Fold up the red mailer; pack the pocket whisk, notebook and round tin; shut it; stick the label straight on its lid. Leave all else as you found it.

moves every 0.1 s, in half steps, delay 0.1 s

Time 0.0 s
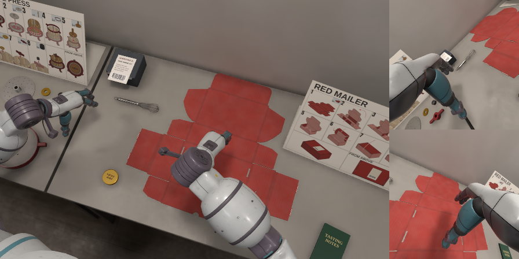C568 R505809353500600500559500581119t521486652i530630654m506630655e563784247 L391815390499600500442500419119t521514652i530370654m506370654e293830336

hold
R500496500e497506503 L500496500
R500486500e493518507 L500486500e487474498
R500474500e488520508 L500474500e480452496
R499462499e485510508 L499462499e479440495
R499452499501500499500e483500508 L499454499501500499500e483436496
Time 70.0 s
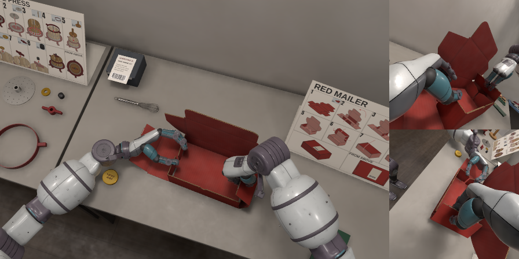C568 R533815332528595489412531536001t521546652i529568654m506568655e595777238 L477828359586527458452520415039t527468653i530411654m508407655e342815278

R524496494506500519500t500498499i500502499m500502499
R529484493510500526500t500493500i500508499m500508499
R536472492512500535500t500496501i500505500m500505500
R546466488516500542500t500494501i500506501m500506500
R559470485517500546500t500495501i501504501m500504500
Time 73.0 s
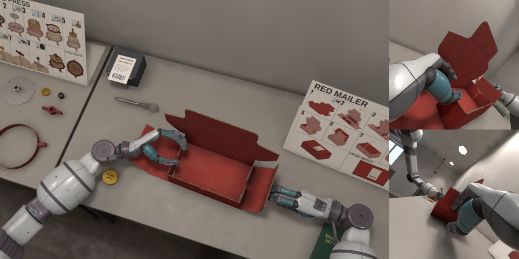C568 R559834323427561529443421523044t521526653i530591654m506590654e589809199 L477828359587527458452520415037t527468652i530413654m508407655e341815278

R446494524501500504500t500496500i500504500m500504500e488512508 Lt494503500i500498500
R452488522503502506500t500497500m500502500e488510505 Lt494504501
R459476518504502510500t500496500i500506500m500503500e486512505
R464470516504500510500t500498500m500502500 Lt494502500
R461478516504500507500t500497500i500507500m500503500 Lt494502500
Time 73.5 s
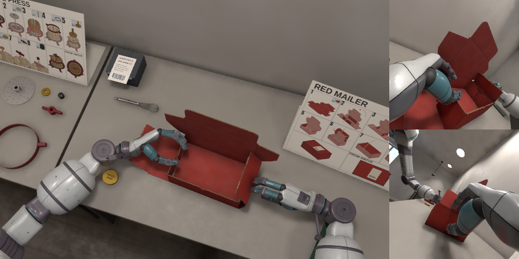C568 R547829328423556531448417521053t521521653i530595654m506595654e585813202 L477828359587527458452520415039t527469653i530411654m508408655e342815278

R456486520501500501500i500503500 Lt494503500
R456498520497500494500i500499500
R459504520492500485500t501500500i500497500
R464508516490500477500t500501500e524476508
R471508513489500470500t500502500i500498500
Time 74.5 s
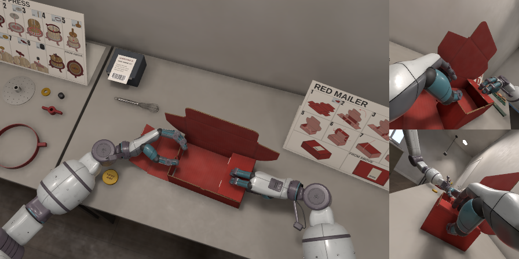C568 R532829334450582527422443527052t523523653i530594654m506596654e591805207 L477828359586527458452520415039t527469652i530411654m508408655e342815278

R495510512510504464500
R499508511512504468500t497505500i500497500m500498500 Li500501500
R502506511514506471500e519476494
R504508513513506472500i500496500m500498500 Lt494502500
R504508513511506474500t499505499i500496500m500498500
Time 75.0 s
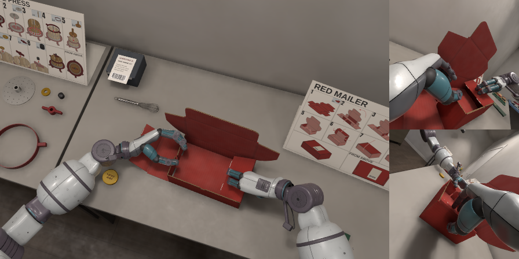C568 R533831337478590537409467527047t522525653i530593654m506593654e596798207 L477828359586527458452520415038t528468652i530412654m508408655e341815278

R504508513513506475500i500495500m500498500 Li500499500
R502508509511506479500m500498500
R503506506508504488500t500503500i499496500m500498500 Lt494503500
Ri499496499m500498500 Lt494502500
Rt500503500m500498500 Lt494501500i500501500
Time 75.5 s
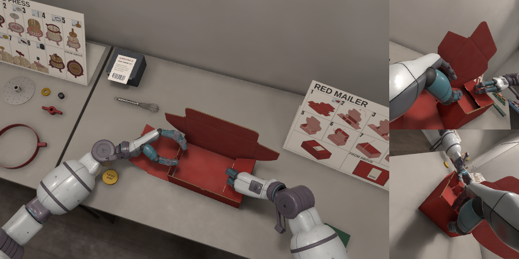C568 R534832339496589545406481529040t521529653i530590655m506590654e598795206 L477828359586527458452520415039t528468652i530411654m508408655e341815278

Rt500503500i500495499m500498500 Lt494500500i500502500m498504499
R503506506504502496500 Lt494499500
R506514513518506484500 Lt494500500
R510520518528510475500t499503500m500499500 Lt494501500
R510522520533512471500i500496500 Lt494503500i500499500
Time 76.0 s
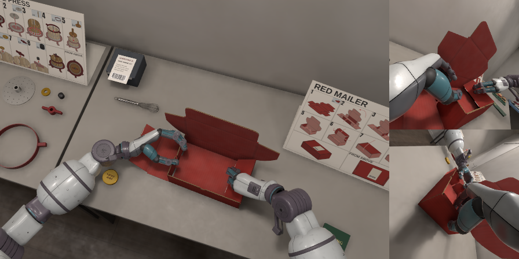C568 R535833340504585552406486530036t522531653i530587654m506588654e599795204 L477828359586527458452520415037t528467652i530413654m508408655e341815278

R510522520536512471500t500503499i500497500m500498500 Lm498503500
R509522519536510471500t501503499i500497500m500498500 Lt494504501i500498501
R509518516530508476500t501504500i500496500m500497500
R507516510518506484500t501504500 Li500499500
R508516506t500504499i500494499m500498499
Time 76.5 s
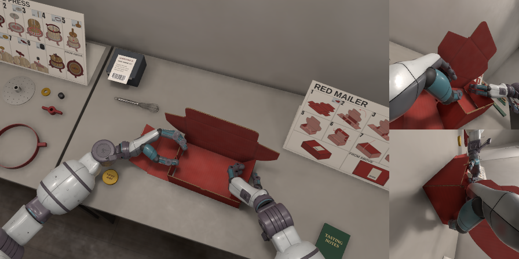C568 R538836345527564572407498536029t522536652i530586655m506585654e595802197 L477828359587527458452520415039t527468653i530411655m508408655e341815278

R507516505503502497500t500505499i500493499m500497500 Lt494504500
R507518505t500505499i500492499m500497500
R508520503t501505499
R508518503t502506498i500493498m500498499
R508514503t502506498i500493498
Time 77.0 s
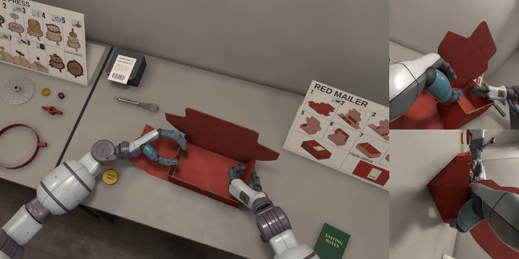C568 R539838345529561574407499537021t521541652i529583654m506581654e594804195 L477828359587527458452520415038t527468653i530411654m508408655e342815278

Rt502507498i500491498m500497499
R505508503t502507499i500490499
Rt502508499i500489498 L501514499
Rt502509498m500498500 L501502499
Rt502511497i500488497m500497500 L501492499t494505500
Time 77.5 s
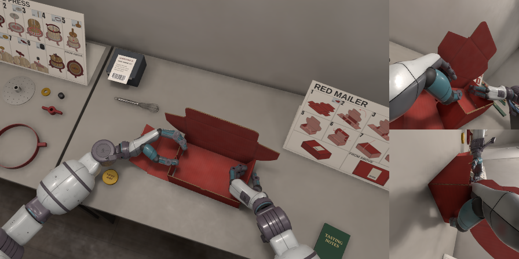C568 R539838345529561574407499537017t521543651i529582654m506579653e594804195 L477828359586527458452520415039t527468653i530410654m508408655e341815278

Rt503512497i500487497m500496500 L503480500t496506501i500499501m499502500
R503508503t503513497i500487497m500496499 L501468501t498506501i500498501m499499500
R501516501t504514496i500487497m500496499 L499458501501500501500i500498500m499497500
R501524501t504516495i500486496m500495498 L490460504508504500500t500501500m500499500
R501530501t505517495i500486496 L474468510521514500500e498488510
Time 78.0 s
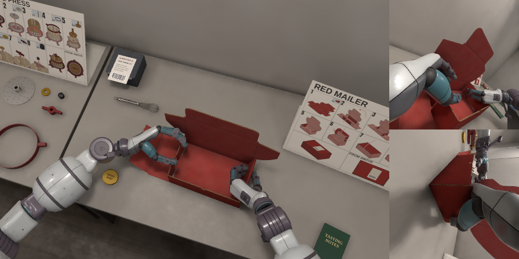C568 R540839346529561574407499537012t519544651i529578654m506576653e594804195 L477820359586528458452520415047t521475654i530409655m506408655e338811280

R501536501t506517494m500495498 L461480516531520502500t500499500i500502500m500502500e505496512
R500540503t505518494i500487496 L454488520540524502500t500499500i500502500e512500513
R499546501t505519494i500488496m500496499 L451496520542526502500t500498500i500502500m500502500e515500516
R500550503t506519494i500489496m500496499 L451494523542526502500t500496499i500502499e514494522
R501550501t507516495i500492497m500498500 L451496523542526502500t500490498i500506499m500503499e513490526
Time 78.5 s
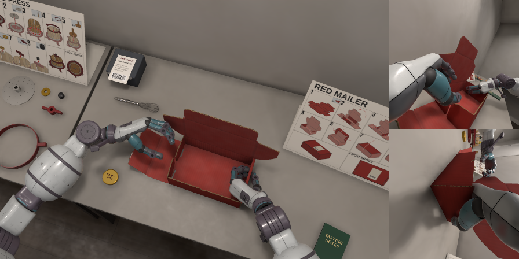C568 R540841345530563572408500539004t516547650i529570652m506572652e593805196 L465816362577544454437544436043t522474653i530410655m506410655e340810283

R503550503t507511498i500496499m500500501 L451500523544528501500t501483496i500510498m500506498e513486529
Rt508506499i500499500m500501501 L451506523545528502500t500501501i500500501m500502500
Rt507503500i500502501m500502501 L451510523542526502500t500504502i500498501
R504540504t506510497i500497499m500500499 L452518522541526504500t500500501i500501500m500501500
R505536506t506522492i500489496m500495498 L455526519541526504500t500502500i500500501m500501500
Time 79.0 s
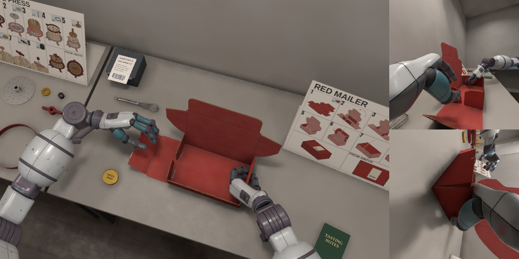C568 R539842345529567569408500539007t518544652i529571653m506573653e593804197 L450817367567562459426562474034t522468653i530414654m506414654e342807289

R505532506t507527489i500485494m501493497 L455532519541524504500i500500501
R504528507t507529489i500485494m501493498 L452536519541524504500
R503528506t507529488i500484494m500493498 L451540517541526504500t500501500m500501500
Rt506530487i500483493m500493497 L451540517542526505500i500501499e502478520
Rt506531487m500492497 L460536515537522505500e498478515
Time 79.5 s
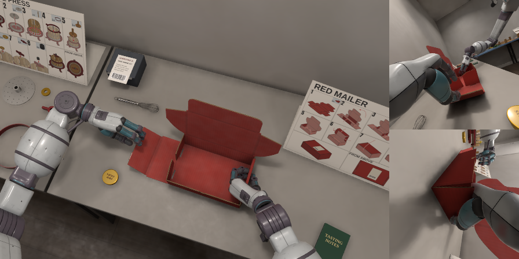C568 R539842345529566569408500539003t519546652i530570653m506571653e594804197 L437826371558577472424563516033t522469653i530415655m506415654e345804294

Rt507532486i499482492 L478520512520514504500e499486511
hold
L501504504
L501502504
Rt504520493i498489496m500495498 L501504504500500500500
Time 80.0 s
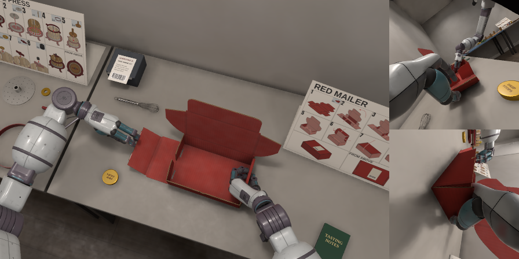C568 R539842345529566569408500538003t519547652i531569653m506571653e593804197 L432830373555581478425559530032t522469653i530416654m506416654e345801296

Rt500504499i500498499m500499499 L503504503
Rt500499500i500501500m500501500
Ri501501500
Rt500500499i500501500m500501500
Ri500501500m500501500
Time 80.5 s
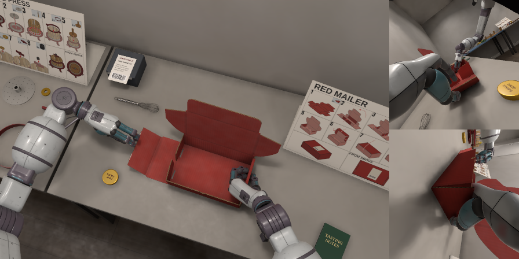C568 R539842345529566569408500538007t519544652i531571653m506572653e594804197 L432830373555581478425559530032t522469653i530416654m506416654e345801296

Rt501499500i500502500m500503500
Rt501499500i500502500m500502500
R507526505
R507520505i500499500m500499500
R507512505
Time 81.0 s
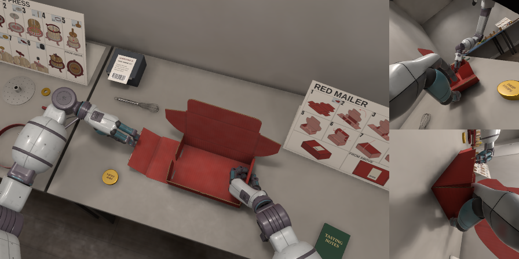C568 R539842345528566569407500538011t520542652i531573653m506575653e594804197 L432830373555581478425559530032t522469653i530416654m506416654e345801296

R505506506t501498501i499501501m500501501
R504500504
R503496503
R501494501t501501501i499502501m500499501
R500494500t501500500m500496500
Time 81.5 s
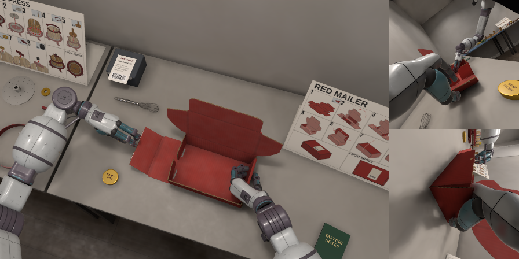C568 R540840346529563572407500538015t521540653i530575654m506575654e594804196 L433830374555581478425559530032t522469653i530416654m506416654e345801296

R499494499m500496500
Rt500506499i500496499m500499500
Rt502521494i500487496m500496498
Rt503534488i499479492m500491496
Rt504535484i499478490m501488494
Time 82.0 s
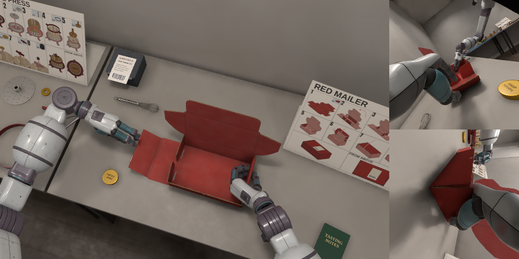C568 R540839346529562573407500537005t521546652i530571654m506573654e594804195 L433830374555581478425559530032t522469653i530416654m506416654e345801296

R500500500m501488494
R500504500t505532485i500480491m501487494
R500512500
R500520500
R500522500
R500528497
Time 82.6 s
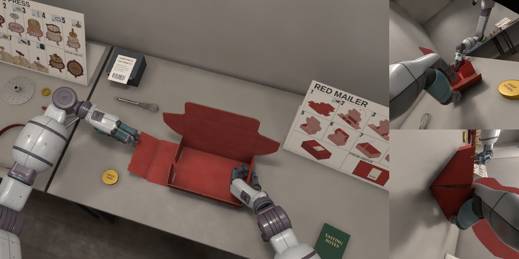C568 R540840346529562573407500537003t521547652i528570653m506572654e594804196 L433830373555581478425559530032t522469653i530416654m506416654e345801296

R500536497
R500544497t503520493i501488496m500492497
R501550499t502503499i501498499m500499499
R501552499t502500500i500501500m500501500
Rt503500500
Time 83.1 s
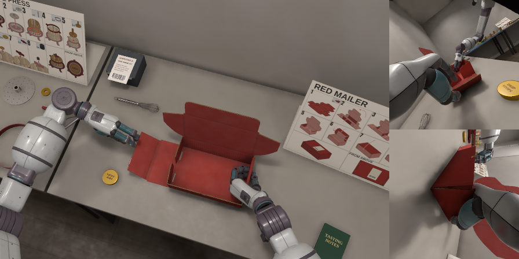C568 R540841346529564571408500538004t517546652i528570653m506572654e593804196 L432830373555581478425559530032t522469653i530416654m506416654e345801296

R504544502t503501500i500501500m500501500
Rt503501499i500502500m500502500
R507536505t504499501i502502502m500499501
R507528505t503499501i502500502m500497501
R507524505t502498501i502499501
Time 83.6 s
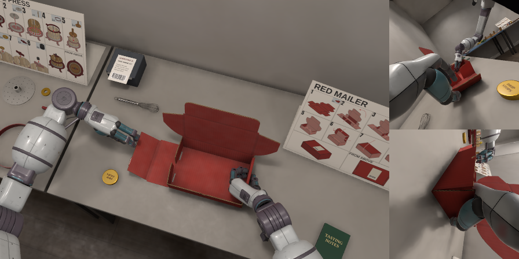C568 R539843345528568567407500538010t520543652i528572653m506574654e594803198 L432830373555581478425559530032t522469653i530416654m506416654e345801296

R507522505i501496500
Ri500496500m499500500
Ri500495500
Rt500505499i500498499m500498499
Rt502520494i499490495m501493497
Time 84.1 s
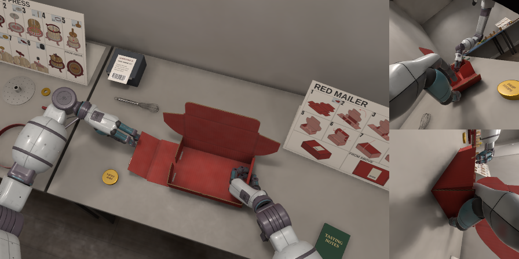C568 R539843345528567569407500538009t521541653i530569655m505572655e594804198 L432830373555581478425559530032t522469653i530416654m506416654e345801296

Rt504532487i499481491m501489495
Rt502520493i500488495m500494497
Rt500501500i500498500m499500500
Rt500497501i500501501m500502501
Rt500497500i500501500m500502500
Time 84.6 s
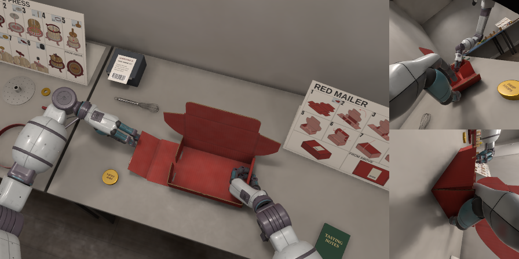C568 R539843345528567569407500538005t522544653i530568654m505570654e594804198 L432830373555581478425559530032t522469653i530416654m506416654e345801296

R505524503t500497500i500501500m500502500
Ri500502500m500502500
Rt500496500i500505500m500504500
Rt500497500
Rt500499500i500504500m500503500
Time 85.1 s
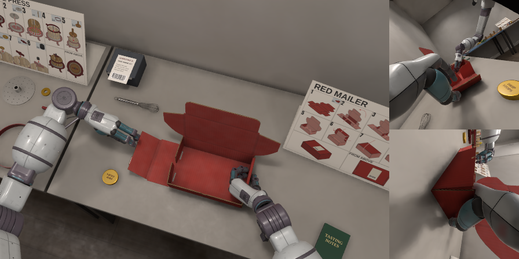C568 R539842345528566569407500538013t521539653i530571655m505574654e594804197 L432830373555581478425559530032t522469653i530416654m506416654e345801296

Rt500501500i500504500
R505522503
R505514503t500501500
R505508503
R505502503
